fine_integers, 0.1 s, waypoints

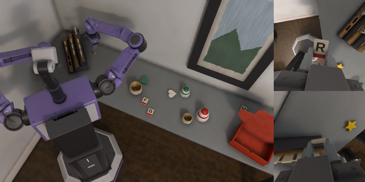R 448 -305 192, -7 5 -100, -100 -2 7, 35. L 366 -5 253, 14 4 -99, 35 -94 1, 35. Base. Camera -642 -78 1595, 42 -22 -88, -42 -91 2
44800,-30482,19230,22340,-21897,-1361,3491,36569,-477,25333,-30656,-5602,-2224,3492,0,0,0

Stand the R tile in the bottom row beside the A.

49941,-22728,22096,20635,-21331,1325,2512,32633,3508,30596,-30625,-5718,-2195,2508,-8,0,-1
